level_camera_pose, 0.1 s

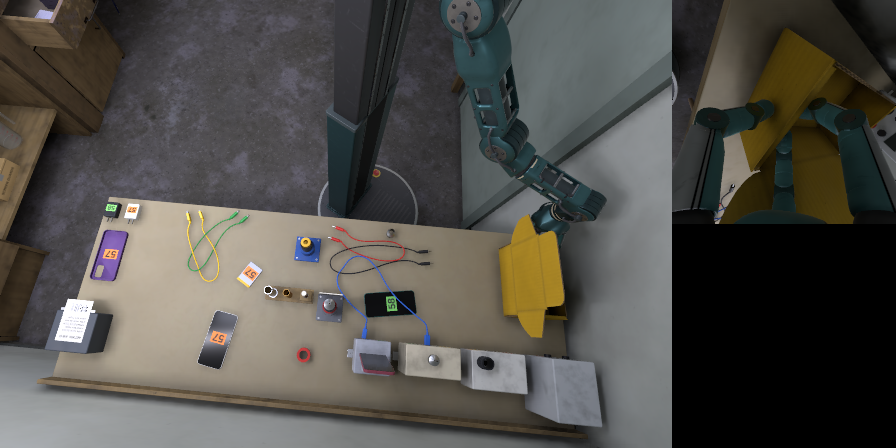R 628 1002 240, -3 87 -49, -6 -49 -87, 26, tips 0 -21 152, 17 10 153, -21 12 152. Base. Camera 1072, 1 95 30, 100 -1 0
R657751310497587451494451413026t500500500i500500500m500500500 B500500500

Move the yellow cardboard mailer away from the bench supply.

R657751310497587451494451413017t500505500i495497500m504498500
